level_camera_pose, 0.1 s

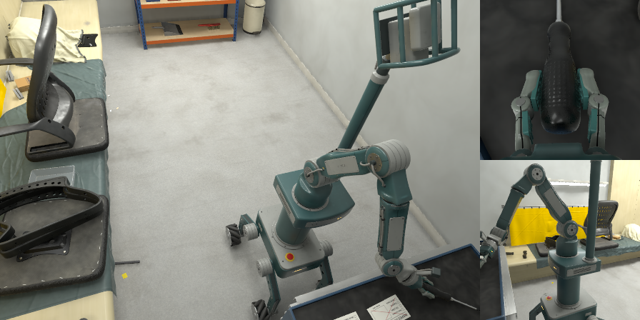R 743 1045 368, 85 45 -26, -29 0 -96, 31. Base. Camera 1569, 7 75 65, 100 -9 0
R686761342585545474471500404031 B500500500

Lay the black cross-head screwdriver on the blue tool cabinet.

R686762342585546474471500404000
